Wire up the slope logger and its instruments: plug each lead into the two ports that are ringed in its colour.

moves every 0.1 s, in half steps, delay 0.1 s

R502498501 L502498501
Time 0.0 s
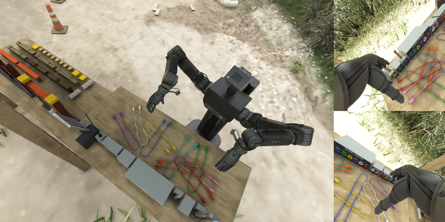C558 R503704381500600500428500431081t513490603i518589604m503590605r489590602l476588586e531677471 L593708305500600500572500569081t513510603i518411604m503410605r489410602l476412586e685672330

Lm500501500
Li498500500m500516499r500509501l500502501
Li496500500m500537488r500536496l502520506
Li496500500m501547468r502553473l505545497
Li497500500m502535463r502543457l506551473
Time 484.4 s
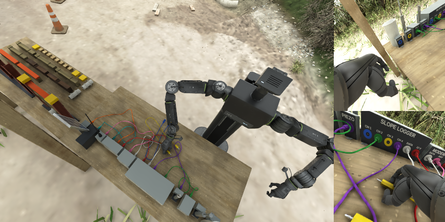C558 R528796341523594475427500432008t514525591i515554592m505537562r492534555l482533550e528711429 L676753275479596516562500578016t514480590i514441592m505464562r492466555l482467550e761707329

Rt500501500i500495500
Ri500499500
Rt501507496i501492495m500500499r500500499l500500499
Rt502516491i503485490m500500497r500500497l500500498
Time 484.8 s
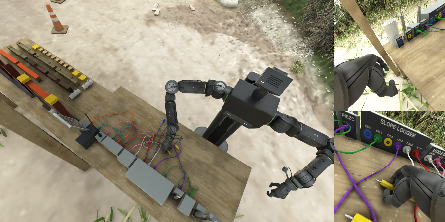C558 R528796341523594475427500432005t514526590i515550591m505537562r492534555l482533550e528711429 L676753275479596516562500578016t514480590i514441592m505464562r492466555l482467550e761707329

Rt503522486i505480485
Rm500500497l501500498
Rt503522487i504480486m500500497r500500498l501501498
Rr500500498
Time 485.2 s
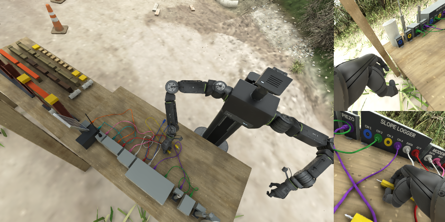C558 R528796341523594475427500432003t514528589i515549590m506537558r492534552l482533547e528711429 L676753275479596516562500578016t514480590i514441592m505464562r492466555l482467550e761707329

Rm500500497r500500498l500500498
Rt504521487r500500498l500500498
hold
Ri505479485m500500498r500501498l500500498
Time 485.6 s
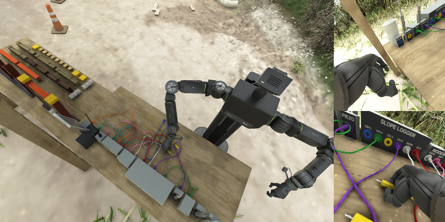C558 R528796341523594475427500432003t514528589i515549591m506537555r492534550l482534545e528711429 L676753275479596516562500578016t514480590i514441592m505464562r492466555l482467550e761707329

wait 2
R502500501m500501499r500501499l500501499
hold
R502492501
R500482503
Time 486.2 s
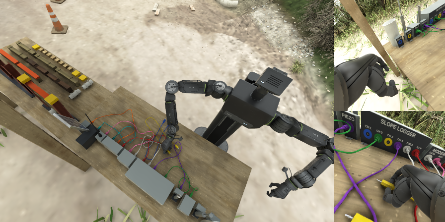C558 R528796341523594475427500432003t514528589i515549591m506538553r492535548l482535543e528711429 L676753275479596516562500578016t514480590i514441592m505464562r492466555l482467550e761707329

R500466503r500501499
R502454501e498472511
R502444501
R502440501
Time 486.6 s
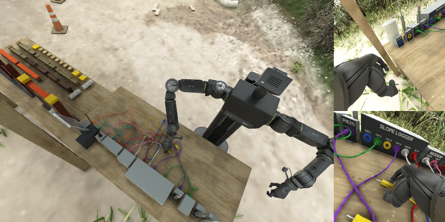C558 R528790341523594475427500432003t514528589i515549591m506538553r492536547l482535543e528708431 L676753275479596516562500578016t514480590i514441592m505464562r492466555l482467550e761707329

R500446503
R502454501
R502470501
R502484501
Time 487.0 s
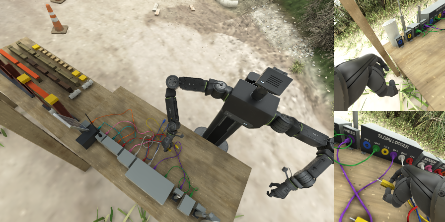C558 R528783341523594475427500432003t514528589i515549591m506538553r492536547l482535543e528705433 L676753275479596516562500578016t514480590i514441592m505464562r492466555l482467550e761707329

hold
hold
hold
R491478511498508499500
R479456524495516496500
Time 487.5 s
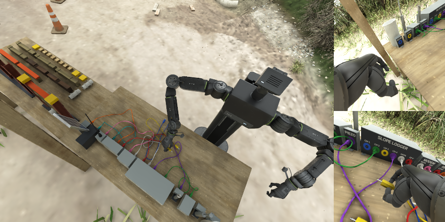C558 R528782341523594475426500432003t514528589i515549591m506538553r492536547l482535543e528704434 L676753275479596516562500578016t514480590i514441592m505464562r492466555l482467550e761707329

R463424539492524493500
R453402552490530494500
R447388558487532491500
R446380559482530490500
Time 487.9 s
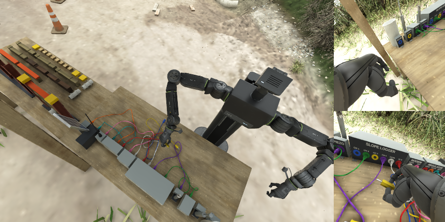C558 R521768348522592467417500444003t514528589i515549591m506538553r492536547l482535543e532701446 L676753275479596516562500578016t514480590i514441592m505464562r492466555l482467550e761707329

R446378556476524485500
R448374553470518482500
R450372552463512481500e554512581
R450370552459506480500e550518570
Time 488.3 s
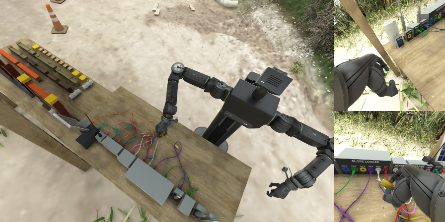C558 R513749355525584452411500454003t514528589i515549591m506538553r492536547l482535543e539701461 L676753275479596516562500578016t514480590i514441592m505464562r492466555l482467550e761707329

R453370552456504480500
R455370549455502479500
R457370547455500479500
R457370547457500479500
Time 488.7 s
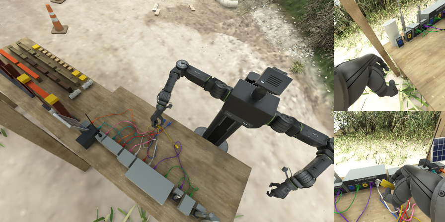C558 R505728362533567434410500456003t514528589i515549591m506538553r492536547l482535543e546704469 L676753275479596516562500578016t514480590i514441592m505464562r492466555l482467550e761707329

R457370547460500482500
R458368546463500484500e506514505
R458368546469500487500e495510493
R459368544478500489500
